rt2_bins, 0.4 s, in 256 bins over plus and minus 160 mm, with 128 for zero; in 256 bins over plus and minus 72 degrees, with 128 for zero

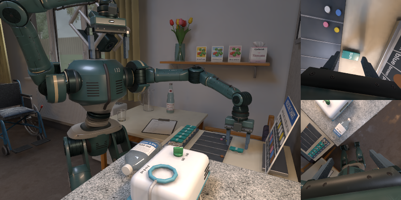R 346 -64 1284, 0 0 -100, 0 -100 0, 110. L 541 441 893, 0 0 -100, 92 39 0, 66. Base. Camera 999 -333 1287, -81 54 -23, 56 83 0

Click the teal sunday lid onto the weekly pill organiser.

0 128 128 128 128 128 128 0 128 128 119 128 128 128 102 128 128 128
